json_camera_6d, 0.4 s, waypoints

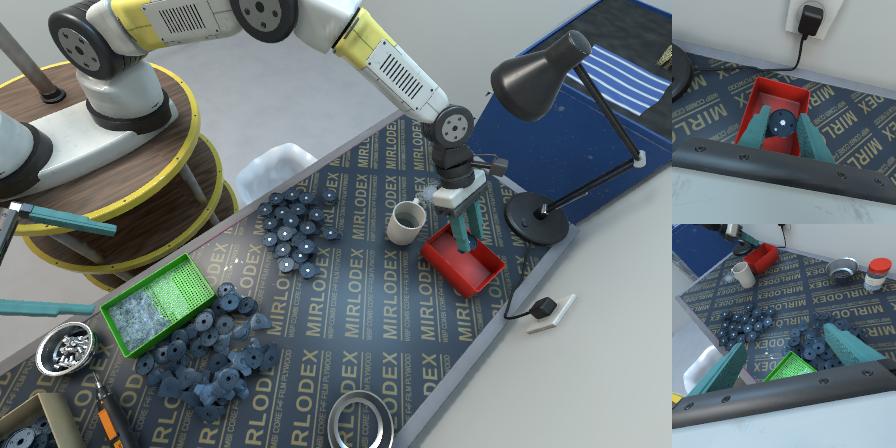R -354 64 445, 74 24 62, 5 91 -42, 110. L 295 33 665, 37 81 45, -76 54 -36, 39. Camera 708, 5 -49 -87
{"right": {"position": [-0.354, 0.064, 0.445], "rotation": [0.666, -0.346, -0.661, 0.054, 0.906, -0.420], "gripper": 0.110}, "left": {"position": [0.295, 0.033, 0.665], "rotation": [0.537, 0.204, -0.818, -0.758, 0.543, -0.362], "gripper": 0.039}}

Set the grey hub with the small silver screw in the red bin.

{"right": {"position": [-0.354, 0.064, 0.445], "rotation": [0.666, -0.346, -0.661, 0.055, 0.906, -0.419], "gripper": 0.110}, "left": {"position": [0.306, 0.036, 0.668], "rotation": [0.551, 0.195, -0.811, -0.739, 0.565, -0.367], "gripper": 0.000}}
